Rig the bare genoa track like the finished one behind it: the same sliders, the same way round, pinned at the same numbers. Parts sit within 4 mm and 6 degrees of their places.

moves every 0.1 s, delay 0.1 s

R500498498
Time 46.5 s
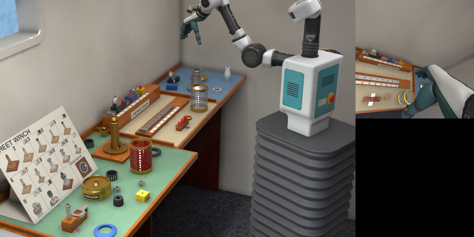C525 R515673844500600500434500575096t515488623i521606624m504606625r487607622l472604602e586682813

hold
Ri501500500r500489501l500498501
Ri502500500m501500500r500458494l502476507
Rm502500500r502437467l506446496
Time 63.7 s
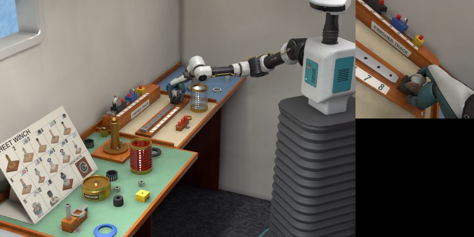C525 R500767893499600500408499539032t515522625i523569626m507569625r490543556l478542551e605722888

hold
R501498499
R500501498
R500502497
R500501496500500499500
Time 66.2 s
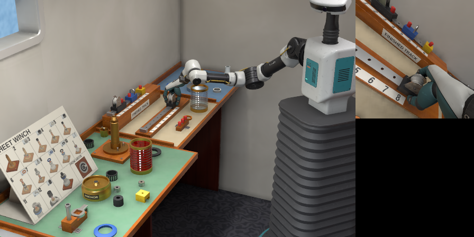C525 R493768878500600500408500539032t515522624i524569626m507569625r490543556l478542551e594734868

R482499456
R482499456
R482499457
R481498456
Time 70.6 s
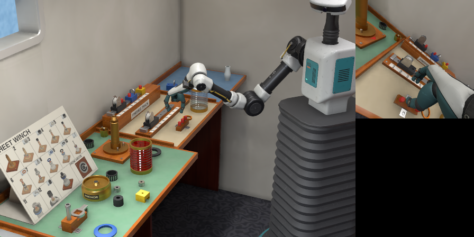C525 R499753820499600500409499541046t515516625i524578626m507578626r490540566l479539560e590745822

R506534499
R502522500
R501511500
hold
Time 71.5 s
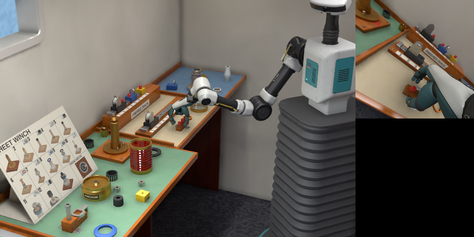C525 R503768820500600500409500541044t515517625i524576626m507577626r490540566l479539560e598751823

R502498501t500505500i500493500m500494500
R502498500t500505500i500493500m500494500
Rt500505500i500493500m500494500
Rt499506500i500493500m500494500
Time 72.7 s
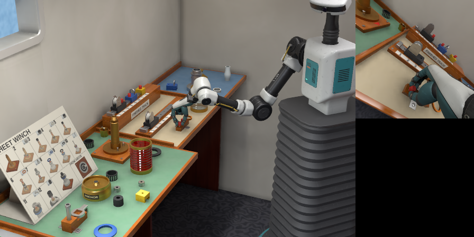C525 R503768820500600500409500541009t515533624i524558626m506558625r490540565l479539559e598751824

Rt502509498r500500497l501501497
Ri499492498r500500497
Rr500500497l500500498
Rt501509497m500498499r500500497l500500498
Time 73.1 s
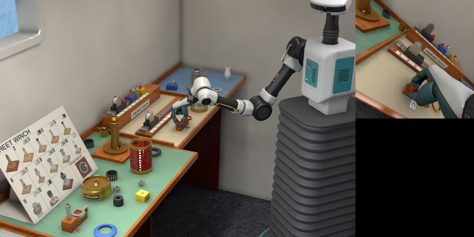C525 R503768820500600500409500541008t515534624i524557626m506557624r490540561l479540555e598751824

hold
R501497499r500501498l500501498
R501489499
R501479500
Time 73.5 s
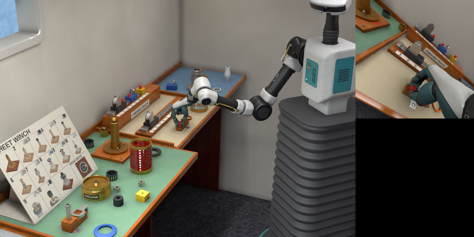C525 R503768820500600500409500541008t514534624i524557626m506557624r491540558l479540553e598751824

R495473502r499501499l500501499
R486474504
R473479508
R461483512r500501499
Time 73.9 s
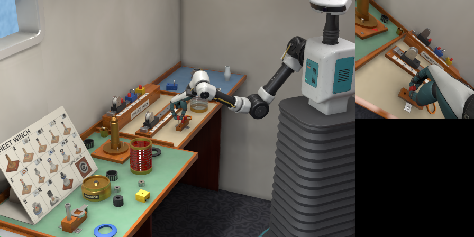C525 R500760821500600500409500541008t514534624i524557626m506557624r490541557l478541551e593748824

R455485515
R454485515t502511497i498492497r500501499
R457486514t502512497i498491497m500497499
R463488512t502513496i498490496m500496498
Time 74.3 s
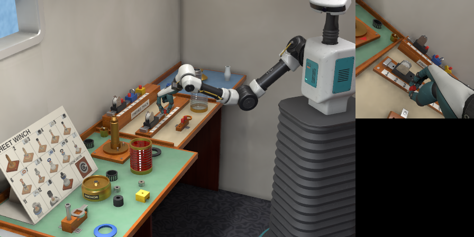C525 R483754827501600500409501541008t514534624i524557626m506557624r490542556l478542551e580736824

R475496508r500501500
R487504504
R496506501
Rt502509498i498493498m500499500
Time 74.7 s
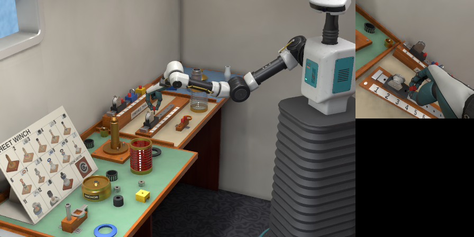C525 R472753830501600500409501541007t514534624i524556626m506556624r490543556l478542551e572726823

Ri498493497
Ri498492497
Rm500498499
R502499499
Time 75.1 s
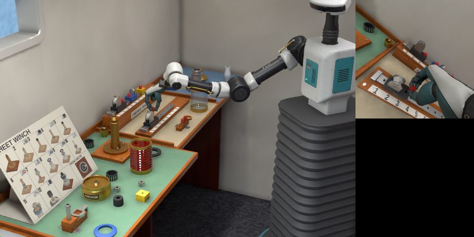C525 R471754831500600500409500541008t514534624i524557626m506557625r490543556l478542551e572726823

R502502499
R502503499
R501504499
R501504499
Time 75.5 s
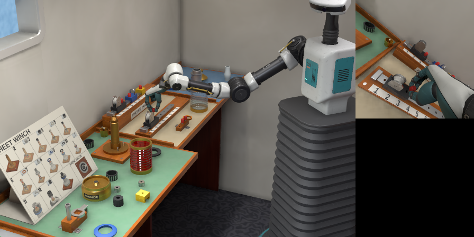C525 R472755830500600500409500541008t514534625i524557626m506557625r490543556l478542551e572727823

R502504499
R502504500
R501504500
R501504500
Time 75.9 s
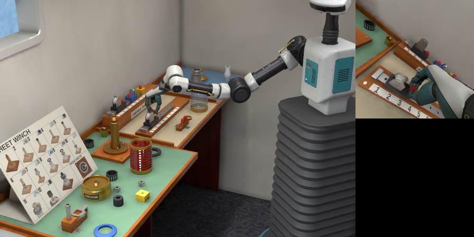C525 R472758830500600500409500541008t514534625i524557626m506557624r490543556l478542551e573727823

R502504499
R502505499t503509497
R501504499
R501504500
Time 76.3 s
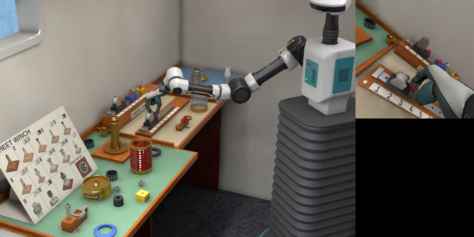C525 R472760830500600500409500541008t514534624i524557626m506557624r490543556l478542551e573728823

R501503500
R502503500
hold
Rt503511497i498491497
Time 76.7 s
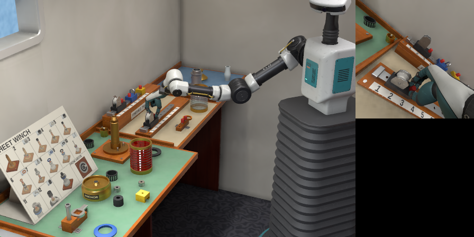C525 R471762830500600500409500541008t515534624i524557626m506557624r490543556l478542551e573728823

Rt503512496
Ri498490496m500497499
Rt502511497i498492497m500498499
Rt501504499i499497499m500499500
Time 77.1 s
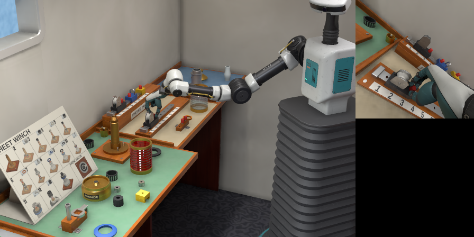C525 R472762831500600500409500541007t515534624i524557626m506557624r490543556l478542551e573728823

Rt500499500i500501500m500501500
R502498499t500497500i500503500m500503500
Rt500495500i500505500m500505500
Rt501485500i500515500m500516501r500500503l500499503
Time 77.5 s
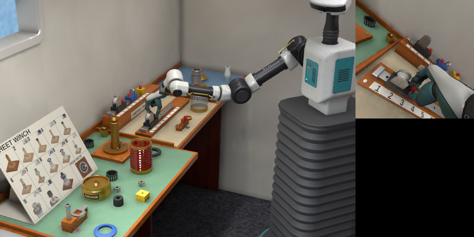C525 R472762830500600500409500541011t514532624i524558626m506558624r490543556l478542551e573729823

R501497500t501483500i500521499m500519501r500497506
R502487501500501500500t500488500i500522498m500515500r500499503l501497504
R504476505500502500500t500495500i499512499r500498504l501499504
R510474517500507501500i500502501r500498503l500499504
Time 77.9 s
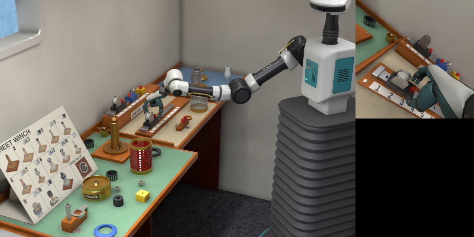C525 R472761831500600500409500541047t515516624i524579624m506577625r490541561l478540555e573728823

R517482530500513500500i500497501r500498503l500500503
R522489538500517500500r500500502
R522491540500518500500
R522492540500518500500r500501501l500500501
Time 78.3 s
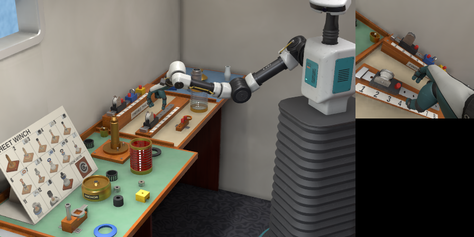C525 R477754841500600500416500555050t515514624i524580625m506579625r490539564l478539559e575730830

R522492540500518500500r500501501
R522493539500517500500r500500501
R521494536500516499500
R517494530500513499500
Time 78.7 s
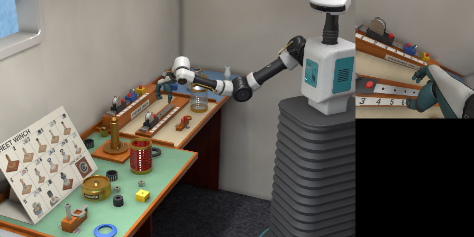C525 R485752857499600500432499574050t515514624i524580625m506579625r490540565l478539560e578733840

R513495523500510500500
R508496513500506500500
hold
hold
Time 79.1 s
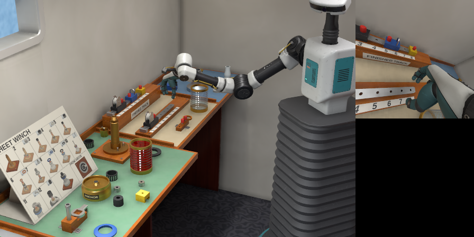C525 R490750867499600500444500583050t515514624i524580625m506579625r490540566l478539560e580732847

hold
B499499501
B497496503
R502498500 B494491507
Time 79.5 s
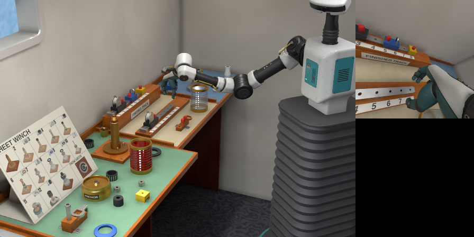C525 R490750867500600500444500583050t515514624i524580625m506579625r490540566l478539560e580732847

B490485512
B486479516
B483475519
B481471523
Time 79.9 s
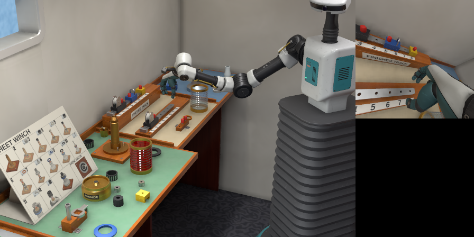C525 R490750868500600500441500581050t515514624i524580625m506579625r490540566l478539560e579732852

B480468525
B478466527
B477464528
B476463529
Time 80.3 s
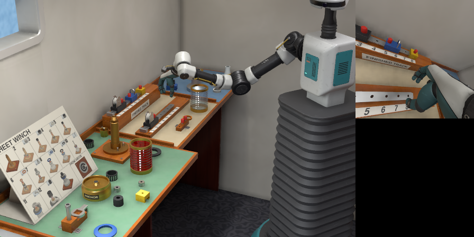C525 R486751872500600500435500576050t515514624i524580625m506579625r490540566l478539560e577732864

B476463529
B477464528
B477466527
B479468525
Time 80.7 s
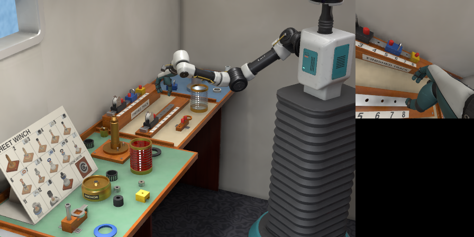C525 R484750875500600500429500570050t515514624i524580625m506579625r490540566l478539560e575732872

B482472522
B484475520
B486480516
B489484512
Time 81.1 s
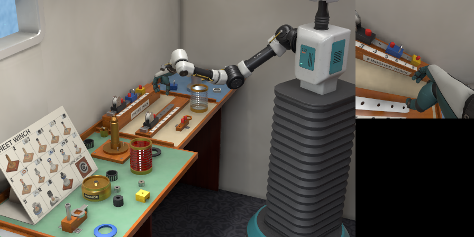C525 R481750877500600500424500565050t515514624i524580625m506579625r490540566l478539560e572732881

B493489508
B497495504
hold
hold
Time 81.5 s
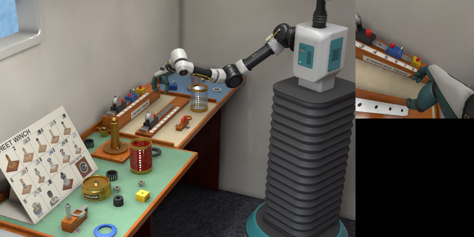C525 R480750878500600500422500563050t515514624i524580625m506579625r490540566l478539560e571732884

hold
hold
hold
hold
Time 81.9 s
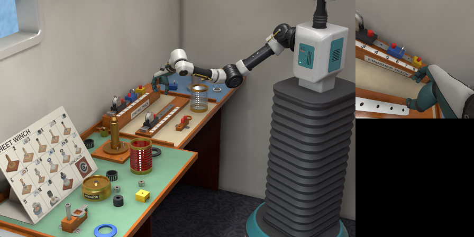C525 R480750877500600500422500563050t515514624i524580625m506579625r490540566l478539560e571732884

hold
hold
R504498511500505500500
R507499524500509500500
